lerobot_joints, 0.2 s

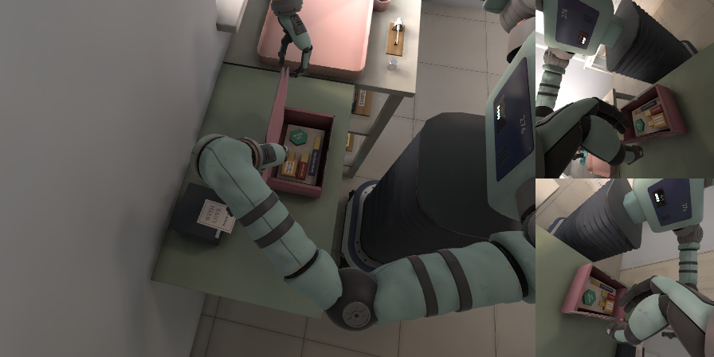R joints 89 54 -63 78 157 -102 -79, 550 -122 211, 26 27 -93, -82 57 -7, 29, tips 13 18 104, 18 60 105, 4 61 105. L joints 75 42 -35 75 150 -127 -61, 554 124 206, 26 -27 -93, 83 55 7, 30, tips 13 -18 105, 18 -61 105, 4 -61 105. Torso joints 187. Base. Camera 480 389 819, 9 -35 -93, -98 -21 -2
{"right_j1.pos": 88.8, "right_j2.pos": 53.8, "right_j3.pos": -63.4, "right_j4.pos": 77.7, "right_j5.pos": 157.5, "right_j6.pos": -102.0, "right_j7.pos": -79.3, "right_grip.pos": 36, "right_thumb_x.pos": 12.7, "right_thumb_y.pos": 18.4, "right_thumb_z.pos": 104.4, "right_index_x.pos": 18.0, "right_index_y.pos": 60.2, "right_index_z.pos": 105.1, "right_middle_x.pos": 3.6, "right_middle_y.pos": 60.5, "right_middle_z.pos": 105.0, "left_j1.pos": 75.5, "left_j2.pos": 42.3, "left_j3.pos": -35.0, "left_j4.pos": 74.9, "left_j5.pos": 149.9, "left_j6.pos": -126.5, "left_j7.pos": -61.2, "left_grip.pos": 37, "left_thumb_x.pos": 12.7, "left_thumb_y.pos": -18.3, "left_thumb_z.pos": 104.7, "left_index_x.pos": 17.7, "left_index_y.pos": -60.5, "left_index_z.pos": 105.1, "left_middle_x.pos": 3.6, "left_middle_y.pos": -61.0, "left_middle_z.pos": 105.3, "t1.pos": 187.4, "forward.pos": 0.0, "left.pos": 0.0, "turn_left.pos": 0.0}

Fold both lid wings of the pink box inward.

{"right_j1.pos": 88.5, "right_j2.pos": 53.5, "right_j3.pos": -63.6, "right_j4.pos": 77.4, "right_j5.pos": 156.7, "right_j6.pos": -102.0, "right_j7.pos": -79.8, "right_grip.pos": 36, "right_thumb_x.pos": 12.9, "right_thumb_y.pos": 18.4, "right_thumb_z.pos": 104.5, "right_index_x.pos": 18.0, "right_index_y.pos": 60.3, "right_index_z.pos": 105.1, "right_middle_x.pos": 3.6, "right_middle_y.pos": 60.6, "right_middle_z.pos": 105.0, "left_j1.pos": 75.4, "left_j2.pos": 42.3, "left_j3.pos": -35.0, "left_j4.pos": 75.0, "left_j5.pos": 149.9, "left_j6.pos": -126.5, "left_j7.pos": -61.2, "left_grip.pos": 37, "left_thumb_x.pos": 12.8, "left_thumb_y.pos": -18.2, "left_thumb_z.pos": 104.7, "left_index_x.pos": 17.7, "left_index_y.pos": -60.2, "left_index_z.pos": 105.3, "left_middle_x.pos": 3.6, "left_middle_y.pos": -60.7, "left_middle_z.pos": 104.8, "t1.pos": 187.5, "forward.pos": 0.0, "left.pos": 0.1, "turn_left.pos": 0.0}
